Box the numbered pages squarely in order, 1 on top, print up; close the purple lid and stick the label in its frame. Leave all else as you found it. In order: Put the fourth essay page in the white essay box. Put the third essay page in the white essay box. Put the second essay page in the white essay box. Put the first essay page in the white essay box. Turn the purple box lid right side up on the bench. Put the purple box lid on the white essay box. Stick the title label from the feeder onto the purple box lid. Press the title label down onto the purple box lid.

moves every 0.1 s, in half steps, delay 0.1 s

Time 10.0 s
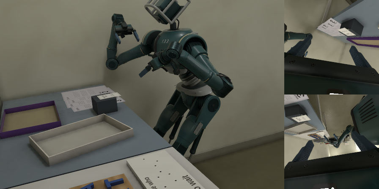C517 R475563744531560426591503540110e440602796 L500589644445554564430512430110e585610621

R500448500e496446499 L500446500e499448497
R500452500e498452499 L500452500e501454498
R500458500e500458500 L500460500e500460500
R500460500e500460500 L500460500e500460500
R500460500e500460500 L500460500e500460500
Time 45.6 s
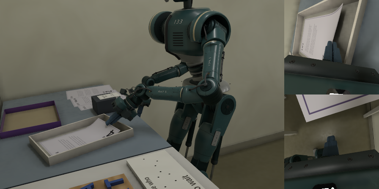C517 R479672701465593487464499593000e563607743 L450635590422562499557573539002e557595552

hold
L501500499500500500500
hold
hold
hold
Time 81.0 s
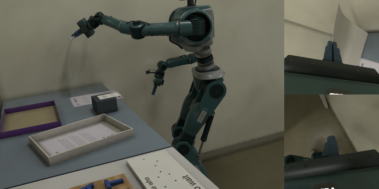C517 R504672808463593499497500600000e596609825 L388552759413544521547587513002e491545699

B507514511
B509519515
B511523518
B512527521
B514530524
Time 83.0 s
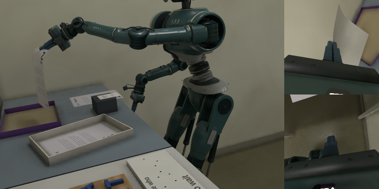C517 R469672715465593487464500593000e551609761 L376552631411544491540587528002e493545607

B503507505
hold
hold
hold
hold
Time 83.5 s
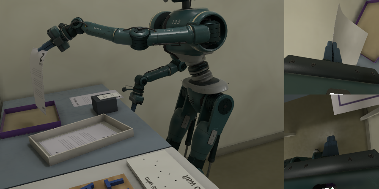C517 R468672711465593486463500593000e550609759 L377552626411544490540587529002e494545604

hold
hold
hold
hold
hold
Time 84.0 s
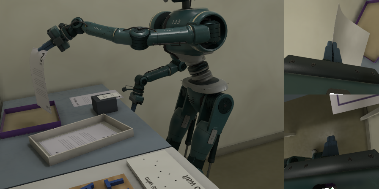C517 R468672711465593486463500593000e550609759 L377552626411544490540587529002e494545604

hold
L506502486
L512506469
L519512442
L527516421
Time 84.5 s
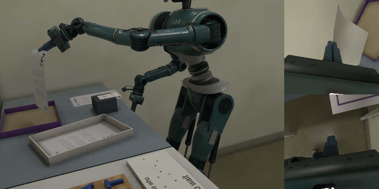C517 R468672711465593486463500593000e550609759 L378553621411544490540587529002e495548597

L532518407500502500500
L535518401
L537518400
L537518400
L535520401e548516429
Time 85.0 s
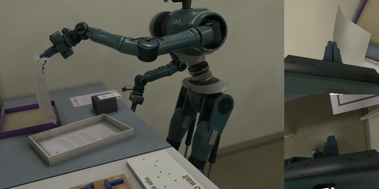C517 R468672711465593486463500593000e550609759 L386557599411544491540587528002e502554578

L534520400
L535518399500502500500
L537518400
L534518406
L531516414
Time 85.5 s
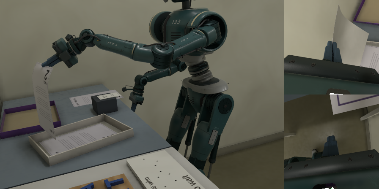C517 R468672711465593486463500593000e550609759 L396562572411544492541587528002e515559561

L524512435
L515508458
L506504480
hold
hold
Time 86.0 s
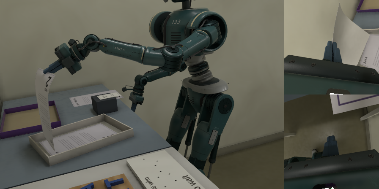C517 R468672711465593486463500593000e550609759 L401565557411544492541587528002e522560555

hold
hold
hold
L500500503
hold
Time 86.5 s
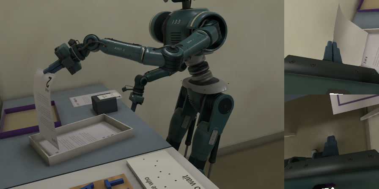C517 R468672711465593486463500593000e550609759 L401565557411544492541587528002e522560555

hold
hold
L497508500
L497518500
L497532497
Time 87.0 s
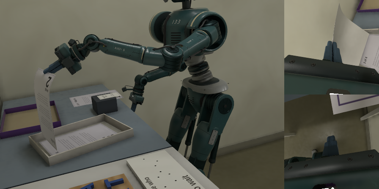C517 R468672711465593486463500593000e550609759 L401566558411544492541587528002e522561555

L497544497
L506550503
L518552513501500499500
L538548525503500497500
L555548539504500496500
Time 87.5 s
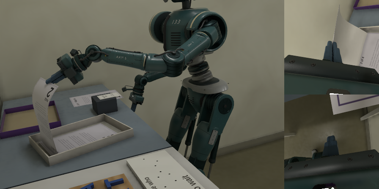C517 R468672711465593486463500593000e550609759 L402577558411545492541587528002e524566555

L567550546504500493500
L570552549504500493500
L569558548504500493500
L566564545504500493500
L564570543506502492500e544526491
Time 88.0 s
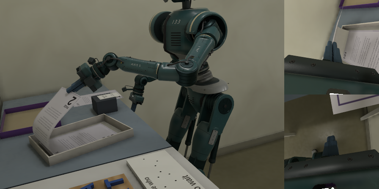C517 R468672711465593486463500593000e550609759 L421592571413550493545583532002e540577550

L562572543506502492500e542526495
L556576540504500493500e540530501
L553580538504500493500
L550584535504500493500
L548580532504500493500
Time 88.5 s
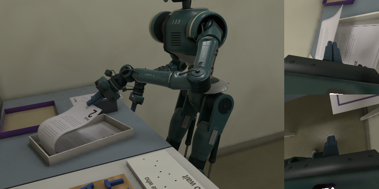C517 R468672711465593486463500593000e550609759 L435610581417555496550579534002e548583550

L542576529506500492500
L536572526504500493500
L529564522504500493500
L524554516503500494500
L517540512504500496500
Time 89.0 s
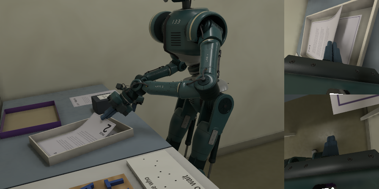C517 R468672711465593486463500593000e550609759 L446629588420560498555574538002e555591553

L511526509503500497500
L504512504
hold
L500500500
hold
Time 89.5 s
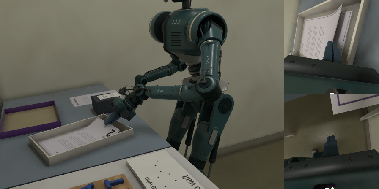C517 R468672711465593486463500593000e550609759 L448635590421562499557573539002e557593554

L500500500500500500511
hold
hold
hold
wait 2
L504488501
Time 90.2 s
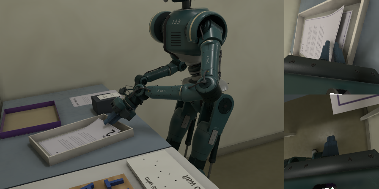C517 R468672711465593486463500593000e550609759 L448635590421562499557573539013e557593554

L510474507
L520452512
L529436519
L539428526
L545432532
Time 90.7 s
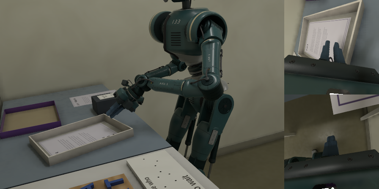C517 R468672711465593486463500593000e550609759 L455622594421562499557573539013e559590551

L539448526
L529466519
L515486510
hold
hold
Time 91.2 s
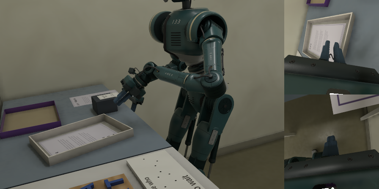C517 R468672711465593486463500593000e550609759 L461614598421562499557573539013e561588549

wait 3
B499498498
B497493495
B495488491
B492484488
B490481485
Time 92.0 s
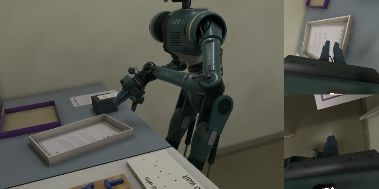C517 R469672715465593487464500593000e551609762 L460614602421562500557573538013e559588552

B488477482
B487473478
B485469476
B484467474
B483465473
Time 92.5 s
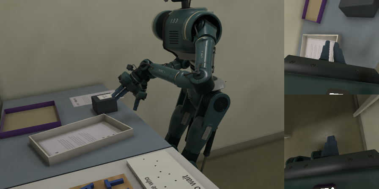C517 R473672736464593489471500596000e559609777 L456614624422562506560573534013e552588567

B481463471
B481462470
B481462470
B481462470
B481463471
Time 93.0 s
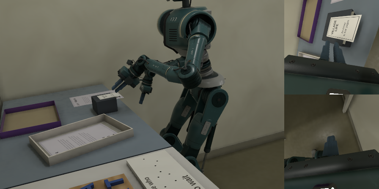C517 R483672767463593493481500598000e572609798 L454614657423562514563573527013e543588590

B482464472
B483466473
B484468474
B485471477
B487474480
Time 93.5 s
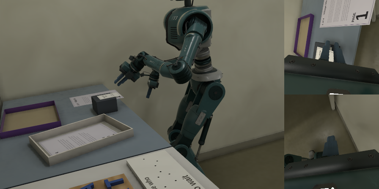C517 R495672795463593497491500600000e587609817 L455614689425562522566573521013e536588613

B489477482
B491482485
B493486489
B495490492
B498495496
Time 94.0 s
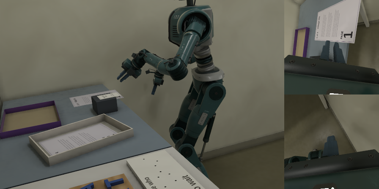C517 R504672812463593499498500600000e598609829 L458614709426562527567573516013e534588629

hold
hold
hold
hold
L502500505498500495538
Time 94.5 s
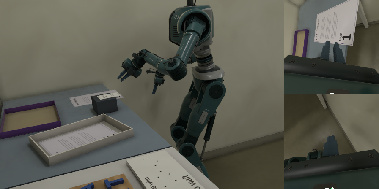C517 R505672813463593500498500600000e598609829 L458614710426562527567573516013e533588629

L504500511494500489500
L505498522491498481500
L507498528488498473500
L509496533487498467500
L511496534486498465500
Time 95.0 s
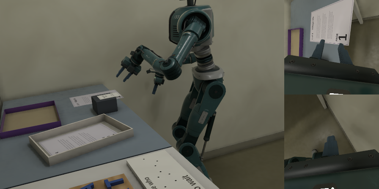C517 R505672813463593500498500600000e598609829 L459614714435573523576564513044e526588634

L512496536486500465500
L512498536487500472500
L508506535490498484500
L505516533494496499500
L498524532499498517500
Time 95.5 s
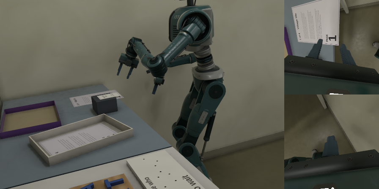C517 R505672813463593500498500600000e598609829 L462614723456589512590543507051e511587649

L496532531502498529500
L496532531503498532500
L497530530503500532500
L497528530503500532500
L496528527503498532500
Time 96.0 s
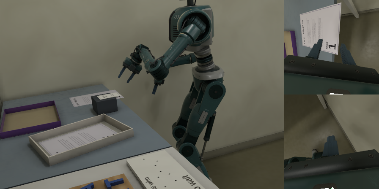C517 R505672813463593500498500600000e598609829 L461622732435575512576565509051e515595654

L496528527504498530500
L496528527504500530500
L497530525503500532500
L495534520502498529500
L491542515503500528500
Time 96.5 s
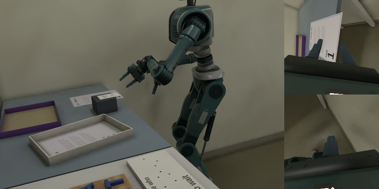C517 R505672813463593500498500600000e598609829 L460629739418555512557581512051e519601658

L485550508503500528500e516518512
L479550497501500522500
L471538491502500514500
L467524487501500507500
L465512486
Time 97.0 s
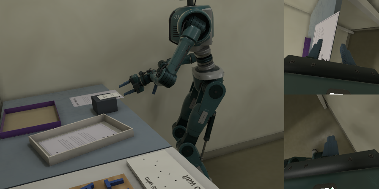C517 R505672813463593500498500600000e598609829 L455641740408536513538591514051e523606661

L470504488
L479504493
hold
hold
hold
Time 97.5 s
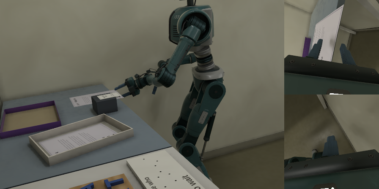C517 R505672813463593500498500600000e598609829 L449643738407536513537592514051e522605661

L500500500500500500460
L500500500500500500460
L500500500500500500460
L500500500500500500461
hold
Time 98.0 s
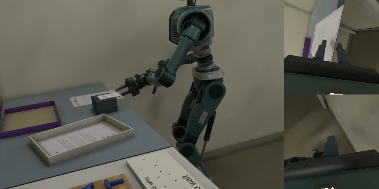C517 R505672813463593500498500600000e598609829 L449642738407536513537592514026e522605661

hold
hold
hold
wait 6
L499500497
hold
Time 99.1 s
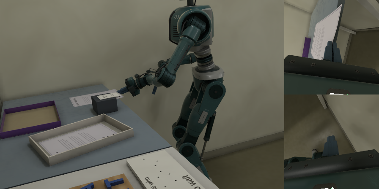C517 R505672813463593500498500600000e598609829 L449642738407536513537592514002e522605661

hold
hold
L498490499
L496476498501500498500
L493458497502500496500
L490444498503500495500
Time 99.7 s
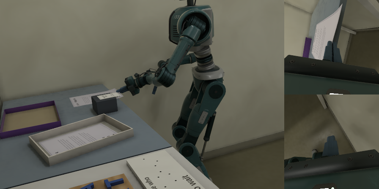C517 R505672813463593500498500600000e598609829 L448639737408536513538591514002e521603659

L485432495503500495500e474470484
L477424492503500495500
L467416487501500494500
L459410483502500492500
L451406482503500493500
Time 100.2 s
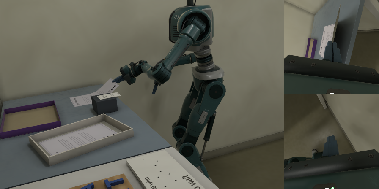C517 R505672813463593500498500600000e598609829 L443622735410541514542589516002e515597656

L446406479503500495500
L438410476503498495500e462442491
L434412476
L434412476502500496500
L434414476
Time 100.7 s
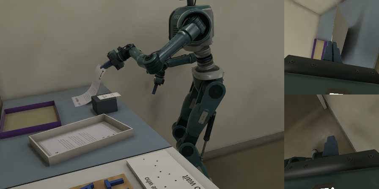C517 R505672813463593500498500600000e598609829 L428598730412545514547586518002e506583653

L435412474501500498500
L436412477503500499500
L440408477
L448406480
L461406484498500504500
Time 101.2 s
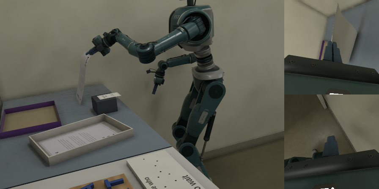C517 R505672813463593500498500600000e598609829 L411574723413547515549585519002e499569654

L472408489497500505500e482444509
L484426492
L493450497499500502500
L498476499
hold
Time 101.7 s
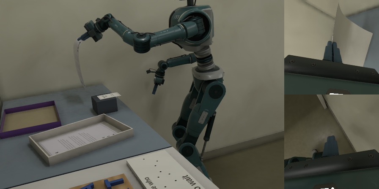C517 R505672813463593500498500600000e598609829 L404553721412544514546587517002e495556657

hold
hold
B501502501
B503506504
B504510508
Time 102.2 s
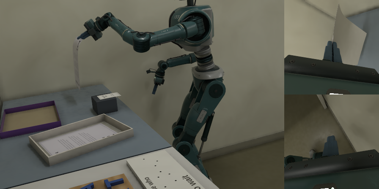C517 R504672813463593499498500600000e597609828 L404553720411544514546587517002e495556655

B506514511
B508519514
B510523517
B511526519
L499500497 B512529521
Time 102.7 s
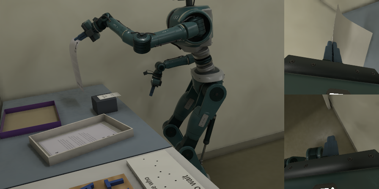C517 R499672801463593498494500600000e591609821 L402553705411544510546587519002e495556645

B514532524
B515534526
B515536527
B515538528
B516539529
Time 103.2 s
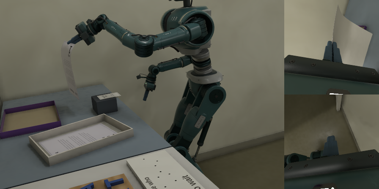C517 R486672774463593494484500599000e575609800 L400553667410544501543587524002e499556614

B516539529
B516539529
B516539528
B516538528
B516537527
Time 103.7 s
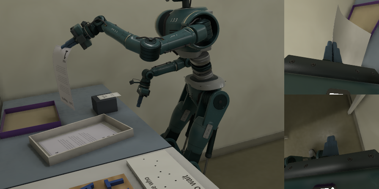C517 R476672742464593490474500596000e562609779 L402553628411544492541587528002e506556586

B515534526
B513532524
B512529521
B511526519
B509522516
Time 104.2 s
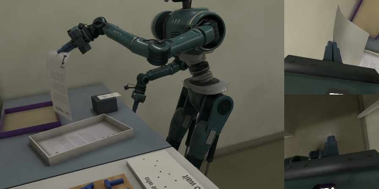C517 R470672716465593487465500594000e552609760 L406553595412544484538587532002e514556563

B508518514
B506514511
B504510508
B502505504
hold
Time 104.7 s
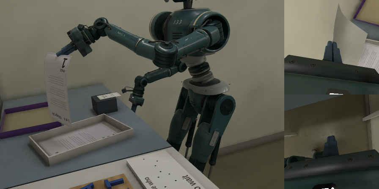C517 R469672704466593486461500592000e549609753 L410553580413545480537587533002e517556555

hold
hold
hold
L496506487500502500500
L490516471500504500500
